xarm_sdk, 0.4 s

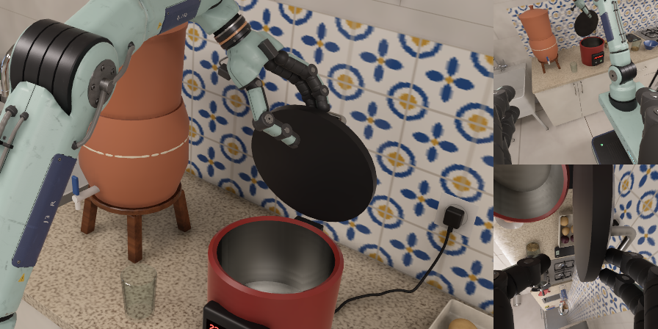R 12 -877 456, -60 -32 -73, 9 -94 34, 68, tips 0 -45 177, 15 47 178, -15 44 178. L 394 95 619, -20 -85 -48, -96 26 -6, 152, tips 0 92 177, 15 -91 178, -15 -91 178. Camera -487 -26 901, 51 -71 -48, -79 -61 6
right.set_servo_cartesian([12.3, -877.1, 456.5, 155.2, 36.3, -10.0])
right.set_gripper_position(378)
right.move_thumb(0.0, -44.9, 176.7)
right.move_index(15.2, 46.9, 178.4)
right.move_middle(-15.2, 43.7, 178.3)
left.set_servo_cartesian([394.1, 95.3, 619.1, -173.2, -61.0, -111.0])
left.set_gripper_position(850)
left.move_thumb(0.0, 92.1, 176.5)
left.move_index(15.2, -90.6, 178.0)
left.move_middle(-15.2, -90.6, 178.0)

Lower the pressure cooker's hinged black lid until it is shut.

right.set_servo_cartesian([10.3, -853.3, 475.7, 157.7, 38.5, -8.9])
right.set_gripper_position(358)
right.move_thumb(0.0, -45.2, 176.7)
right.move_index(15.2, 39.5, 177.5)
right.move_middle(-15.2, 43.2, 178.2)
left.set_servo_cartesian([394.0, 95.4, 619.2, -173.1, -61.0, -111.0])
